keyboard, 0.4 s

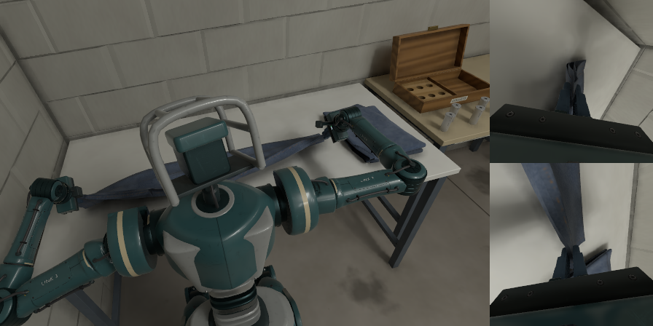R 284 777 1001, -20 80 57, -26 -61 75, 8. L -634 756 686, -16 82 54, -26 -57 78, 7. Base. Camera 1673, -5 67 74, 100 7 0

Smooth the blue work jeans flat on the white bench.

R> f1 s1 x2 L> f1 s1 x2
